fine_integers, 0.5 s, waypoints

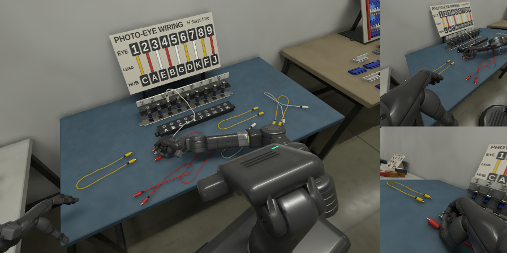R 575 -23 7, 25 52 -82, 91 16 38, 0, tips 17 40 106, 20 50 107, 7 44 68, -10 41 61, -22 40 55. L 431 349 162, -21 -42 -88, -89 45 0, 96, tips 15 12 123, 21 -106 124, 4 -106 125, -13 -107 122, -28 -104 102. Base. Camera 27 141 785, 57 -36 -74, -59 -81 -6
57500,-2267,719,-17440,-22961,-8976,0,1702,4040,10593,1975,4989,10710,658,4357,6837,-995,4089,6094,-2155,4005,5524,43101,34924,16192,14144,-23006,3607,9600,1508,1199,12309,2108,-10567,12423,399,-10621,12529,-1252,-10687,12155,-2812,-10439,10221,0,0,0

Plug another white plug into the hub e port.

55673,-1685,499,-17461,-22960,-8939,0,1785,4137,10509,2039,4896,10630,662,4360,6476,-988,4203,5759,-2109,4107,5268,43104,34938,16180,14141,-23007,3612,9600,1508,1198,12309,2108,-10567,12423,399,-10621,12529,-1252,-10687,12155,-2813,-10439,10221,0,1,0
